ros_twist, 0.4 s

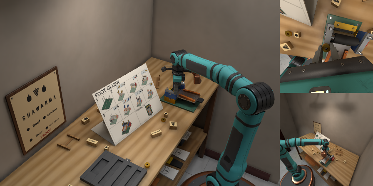R 491 -268 109, 0 0 -100, 42 -91 0, 24. Base. Camera -43 1081 1110, 41 -70 -58, -86 -51 2

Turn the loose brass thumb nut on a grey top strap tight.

twist: {linear: {x: 0.000, y: -0.001, z: 0.000}, angular: {x: 0.00, y: 0.01, z: -1.26}}
gripper: {position: 0.014}
cmd_vel: {linear: {x: 0.000, y: 0.000}, angular: {z: 0.000}}
